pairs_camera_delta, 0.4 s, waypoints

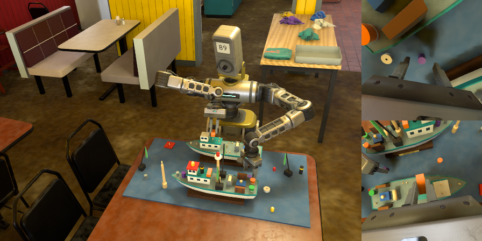R 175 57 1740, -7 100 7, -97 -8 24, 19. L 352 265 1661, 7 83 55, -47 -46 76, 60. Base. Camera 1212, -6 -84 -55

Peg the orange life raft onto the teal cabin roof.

R: position x=+34 y=+20 z=+32 rotation rx=+0.2 ry=+0.9 rz=+0.6 grip=-19 | L: position x=+0 y=+0 z=-1 rotation rx=-0.2 ry=-0.2 rz=+0.0 | base forward=+0 left=+0 turn_left=+0.0
